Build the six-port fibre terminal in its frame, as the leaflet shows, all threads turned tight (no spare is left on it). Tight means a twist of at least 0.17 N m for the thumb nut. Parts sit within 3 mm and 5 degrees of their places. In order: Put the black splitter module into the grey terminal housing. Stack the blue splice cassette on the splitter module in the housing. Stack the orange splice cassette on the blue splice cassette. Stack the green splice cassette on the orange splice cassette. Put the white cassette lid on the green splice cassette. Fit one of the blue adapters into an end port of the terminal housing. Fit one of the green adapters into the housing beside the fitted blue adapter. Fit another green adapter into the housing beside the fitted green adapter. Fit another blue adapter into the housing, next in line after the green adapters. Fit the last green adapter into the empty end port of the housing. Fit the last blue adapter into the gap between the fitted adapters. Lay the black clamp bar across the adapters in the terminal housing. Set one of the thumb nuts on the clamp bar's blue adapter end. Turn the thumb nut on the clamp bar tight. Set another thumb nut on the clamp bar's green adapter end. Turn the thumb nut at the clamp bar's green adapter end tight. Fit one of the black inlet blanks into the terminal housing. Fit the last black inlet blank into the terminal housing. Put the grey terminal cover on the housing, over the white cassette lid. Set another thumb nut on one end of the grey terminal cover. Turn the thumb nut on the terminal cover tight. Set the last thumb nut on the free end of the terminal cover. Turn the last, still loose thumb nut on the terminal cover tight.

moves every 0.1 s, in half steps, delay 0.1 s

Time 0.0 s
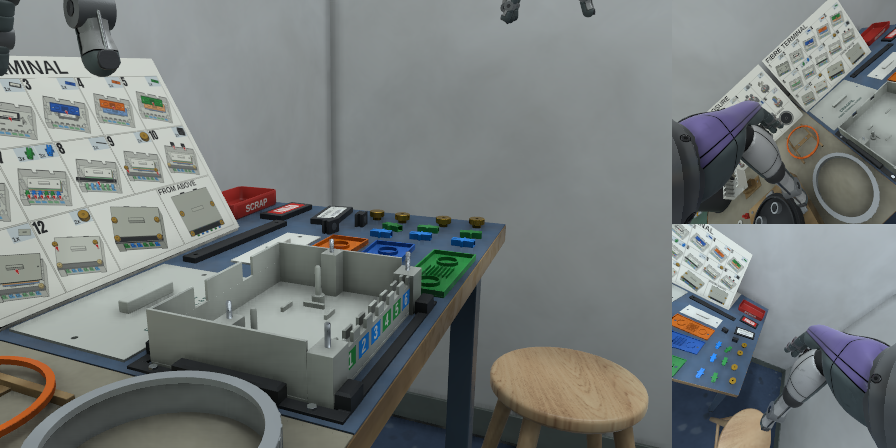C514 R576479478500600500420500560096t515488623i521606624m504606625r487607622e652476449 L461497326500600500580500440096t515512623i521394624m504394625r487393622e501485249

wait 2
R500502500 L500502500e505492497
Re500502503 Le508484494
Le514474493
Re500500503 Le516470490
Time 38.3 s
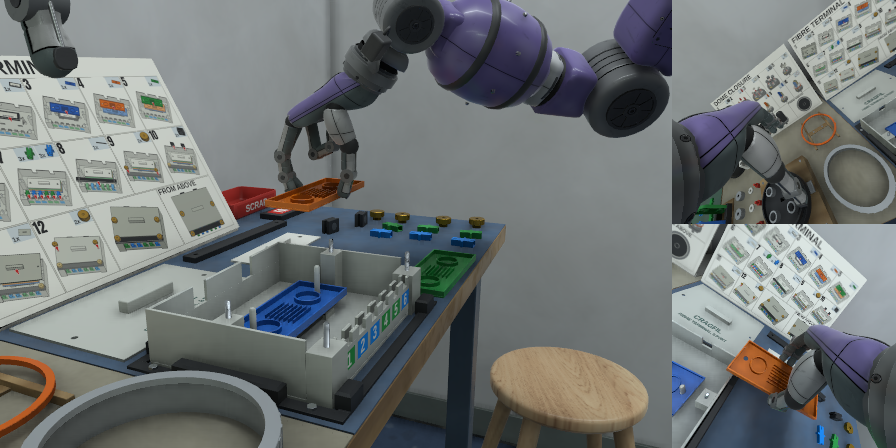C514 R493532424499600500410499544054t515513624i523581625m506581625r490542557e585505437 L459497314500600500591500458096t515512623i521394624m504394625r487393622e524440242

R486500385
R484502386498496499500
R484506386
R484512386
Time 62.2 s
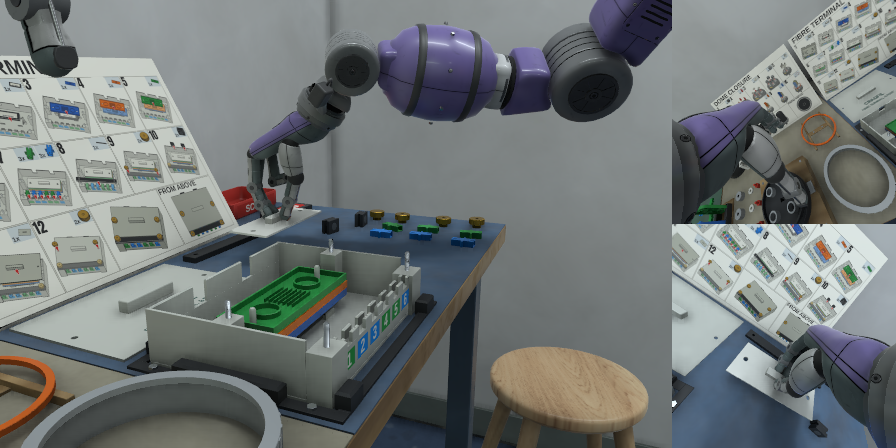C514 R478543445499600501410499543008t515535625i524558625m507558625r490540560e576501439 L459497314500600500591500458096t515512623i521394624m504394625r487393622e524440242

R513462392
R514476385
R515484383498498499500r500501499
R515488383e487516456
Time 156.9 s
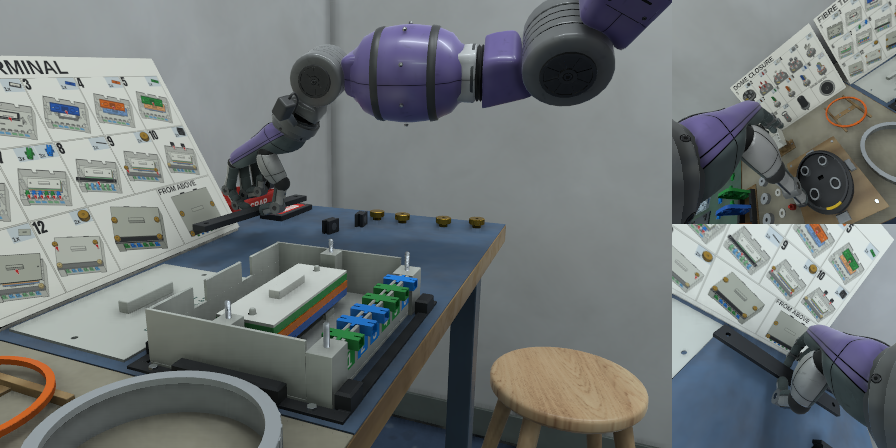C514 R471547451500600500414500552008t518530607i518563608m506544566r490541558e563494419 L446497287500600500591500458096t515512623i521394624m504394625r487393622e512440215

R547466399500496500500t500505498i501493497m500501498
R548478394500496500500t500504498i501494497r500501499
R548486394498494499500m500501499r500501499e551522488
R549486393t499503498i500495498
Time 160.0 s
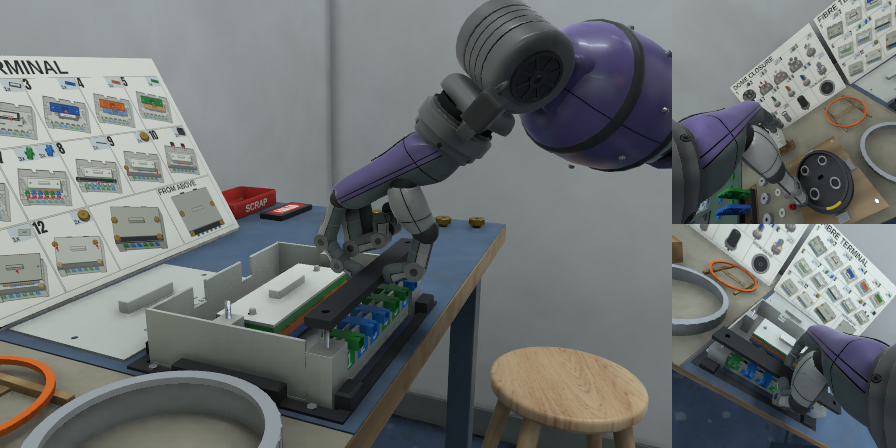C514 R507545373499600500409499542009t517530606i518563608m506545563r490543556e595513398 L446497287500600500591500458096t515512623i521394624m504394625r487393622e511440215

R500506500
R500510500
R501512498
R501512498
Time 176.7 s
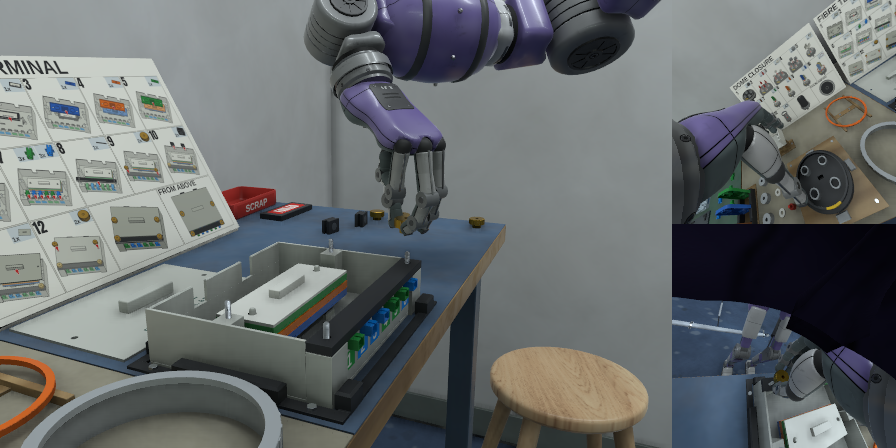C514 R517537395500600500553500415015t514529625i524559625m506558625r490543556e570486430 L446497287500600500591500458096t515512623i521394624m504394625r487393622e511440215

R500506500
hold
hold
hold
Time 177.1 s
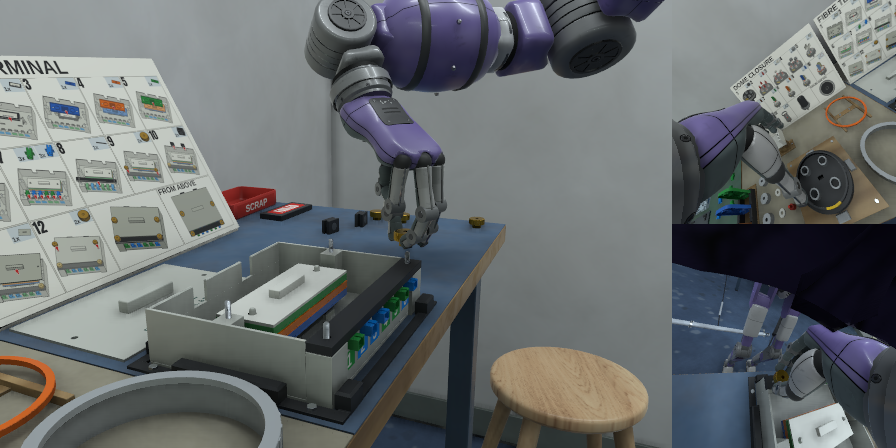C514 R517539395500600500553500415015t515529625i524559625m506558625r490543556e571487430 L446497287500600500591500458096t515512623i521394624m504394625r487393622e511440215

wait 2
R501500498
R503502497
R503504497
R501506498
R500506497
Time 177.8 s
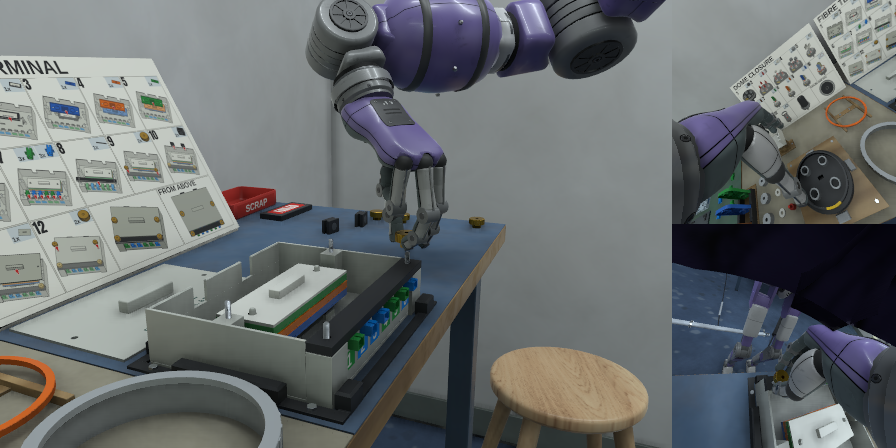C514 R517539394500600500553500415015t515529625i524559625m506558625r490543556e571487430 L446497287500600500591500458096t515512623i521394624m504394625r487393622e511440215

R498506499
R500508500
R500510500
R500510500
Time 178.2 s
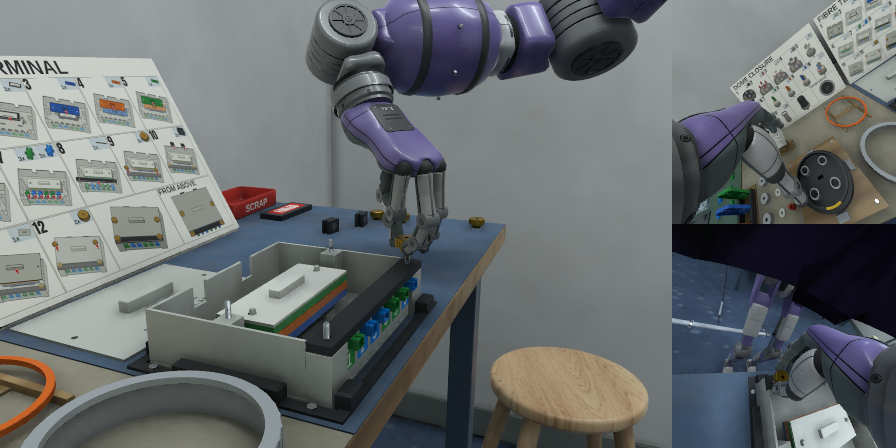C514 R517541394500600500553500415015t515529625i524559625m506558625r490543556e571488429 L446497287500600500591500458096t515512623i521394624m504394625r487393622e511440215

R500508500
R500506500
R500504500
R500502500
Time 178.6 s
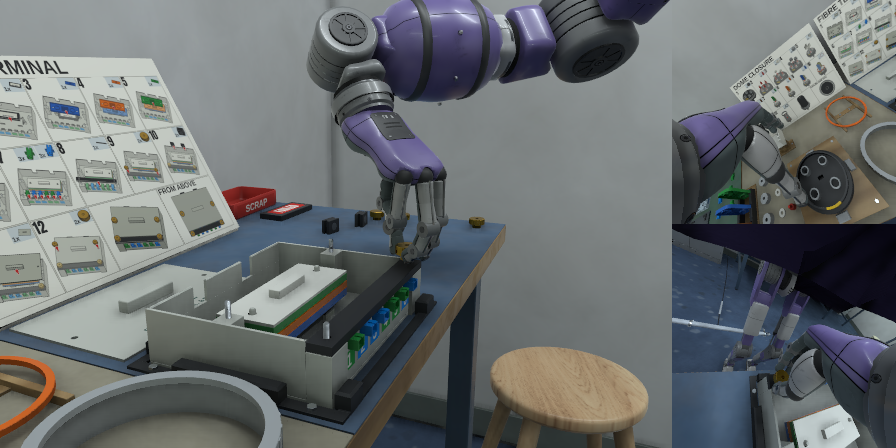C514 R517543394500600500553500415015t515529625i524559625m506558625r490543556e571488429 L446497287500600500591500458096t515512623i521394624m504394625r487393622e511440215

R500502500
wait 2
R499500502500508500500t501515496i498493498
R497500503500522500500
R497500503500548500500
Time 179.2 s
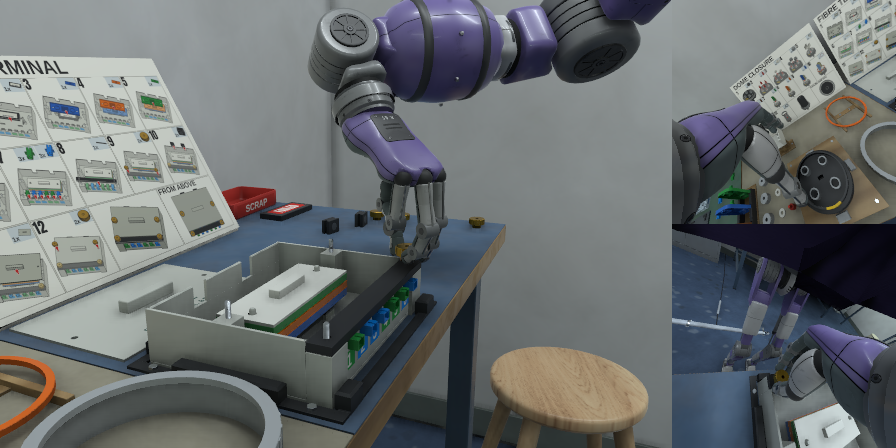C514 R517543394500600500550500413015t515529625i523560626m506558625r490543556e571489429 L446497287500600500591500458096t515512623i521394624m504394625r487393622e511440215

R497500503500582500500m500491496
R500500503500606500500i499492497
R500500503502618501500
R500502503502620501500
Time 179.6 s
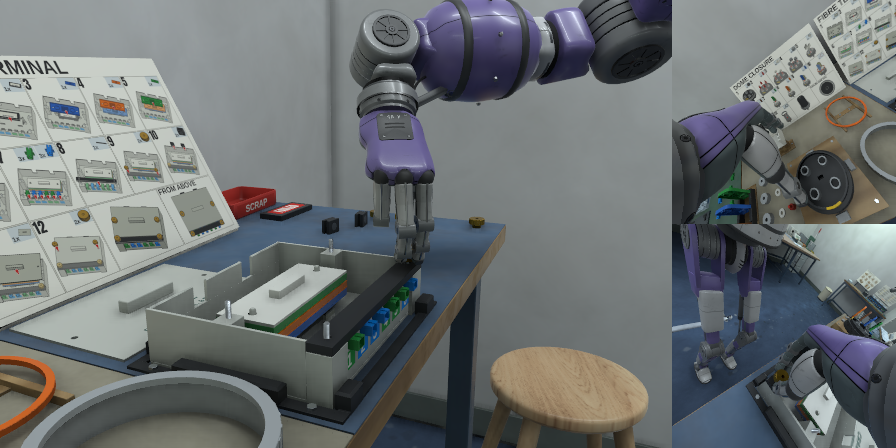C514 R517543394500600500494500400014t515530625i524560625m506559625r490543556e583489431 L446497287500600500591500458096t515512623i521394624m504394625r487393622e512440215

R500500503499620502500
R500500503499618502500
R502500501499614502500
R501502498500612503500e563542445
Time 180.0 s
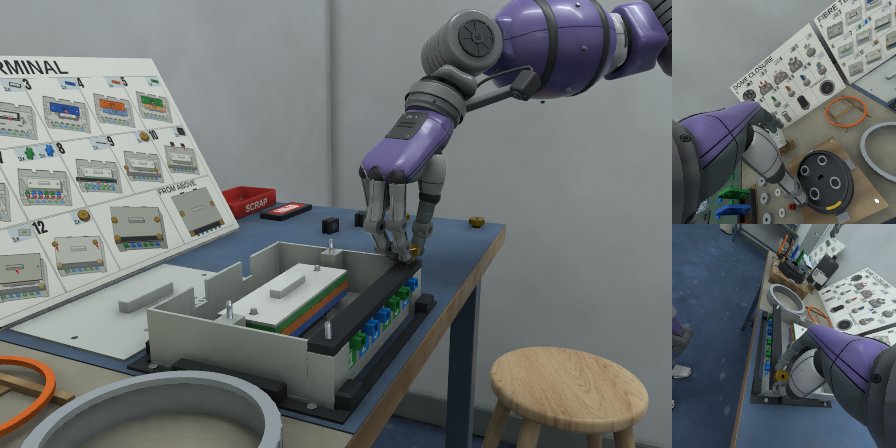C514 R517543394501600500422501437014t515530625i524560625m506559625r490543556e602487432 L446497287500600500591500458096t515512623i521394624m504394625r487393622e512440215

R501502498502616501500
R501500498500618500500
R500500500500620500500
R500500500502612501500t501509498i499496499m500494498
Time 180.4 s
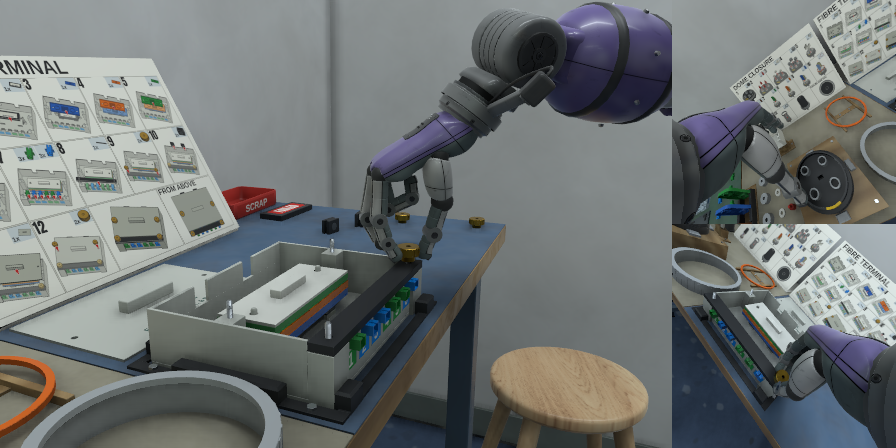C514 R517543394500600499401500513014t514530625i524559625m506559625r490543556e612499417 L446497287500600500591500458096t515512623i521394624m504394625r487393622e511440215

R501500498502588501500t500502500i500499500m500499500
R501500498502554501500t500499500i500501500m500501500
R501498498501510498500t501499500i500502500m500501500
R500496500501466498500t501498500i500502500m500502500
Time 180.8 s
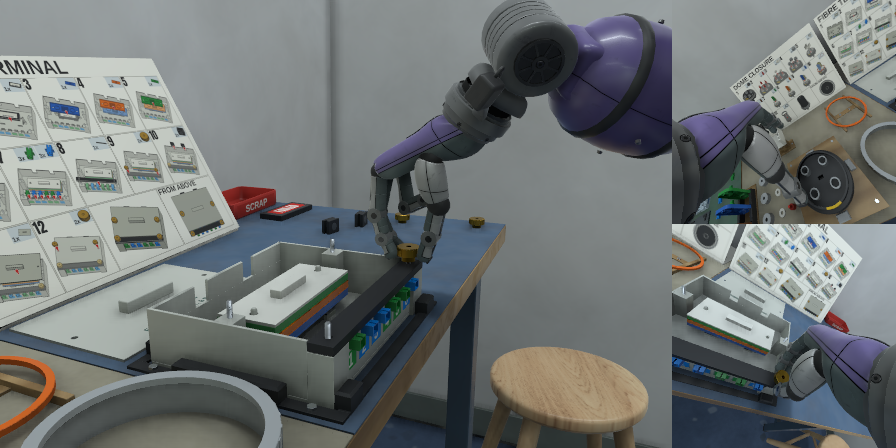C514 R517543394499600500420500561018t513528625i524561625m507561626r490543556e610512394 L446497287500600500591500458096t515512623i521394624m504394625r487393622e511440215

R500498500500422500500t501498500i500503500
R500498500500396500500t501496499i500506500m500507499r500499503
R502500501500384500500t501498499r500499505
R500500500498382499500r500499505
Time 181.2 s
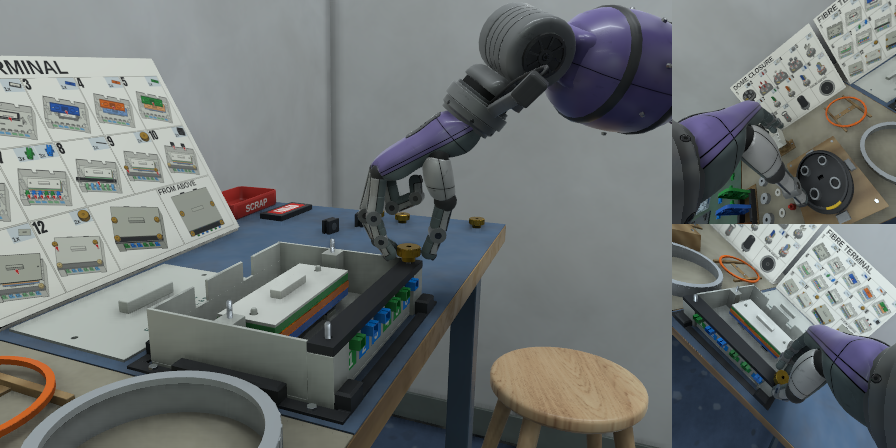C514 R517542394500600501400500509026t514525625i524566625m507566625r490542557e613504410 L447497287500600500591500458096t515512623i521394624m504394625r487393622e511440215

R500498503497384500500t500501500r500499506
R499496504497386500500r500499505e445434574
R500498503497388500500r500499504
R500498500497384500500
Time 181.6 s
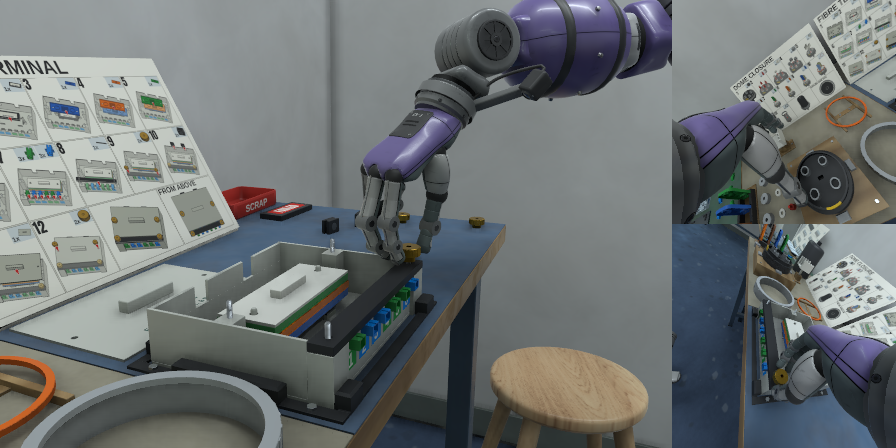C514 R517542394500600501425501434028t515525624i524568626m507568625r490540565e605487432 L446497287500600500591500458096t515512623i521394624m504394625r487393622e511440215

R498500499497382500500
R498498499498380499500t500505500i500496500m500497500
R498498499498378499500t500506500i500494500m500496500
R498498499500388497500t500505500i500494500m500496500
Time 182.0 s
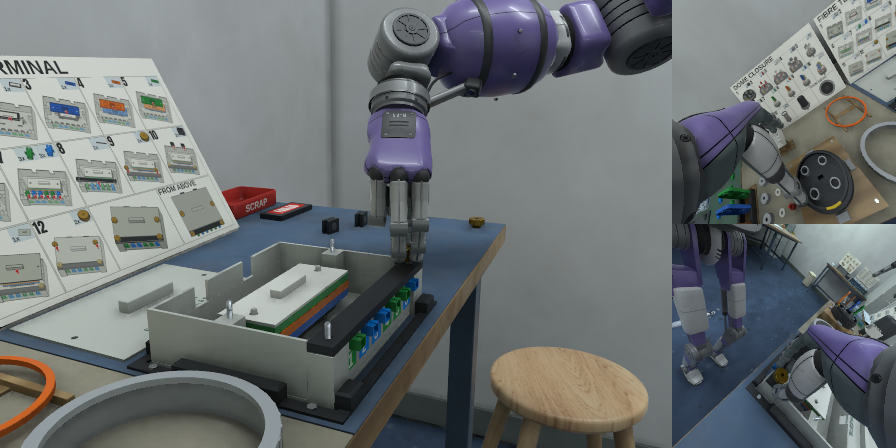C514 R517542395499600501497501400023t515528625i524565626m507567625r490540566e588486433 L446497287500600500591500458096t515512623i521394624m504394625r487393622e511440215

R498498499500410497500t500505500i500499500m500496500
R500498500501442498500t500505500m500496500
R500500500500484500500t500500499m500498500
R500500500500530500500t500505498i499494499
